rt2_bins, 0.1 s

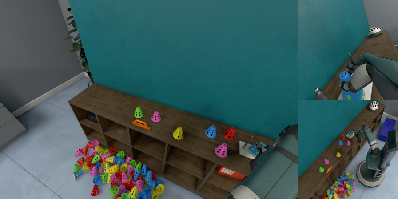R 494 -484 96, 88 -18 -43, -20 -98 0, 30, tips 16 23 125, 21 66 125, 4 70 125. Base. Camera 25 177 834, 76 4 -65, 5 -100 0

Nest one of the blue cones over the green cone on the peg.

0 128 128 128 128 128 128 175 128 124 128 128 130 128 128 131 128 128 128 128
